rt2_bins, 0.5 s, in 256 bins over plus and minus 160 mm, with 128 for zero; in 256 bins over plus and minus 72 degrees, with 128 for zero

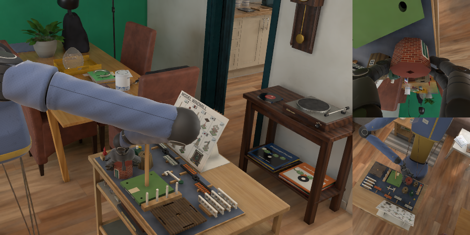R 617 5 68, 28 50 -82, -87 49 0, 86, tips 0 -56 177, 15 53 178, -15 52 178. Base. Camera -174 -1420 1126, 55 71 -44, 80 -60 4

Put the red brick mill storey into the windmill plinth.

0 129 127 145 128 128 128 142 128 143 126 128 113 127 128 115 127 128 128 128
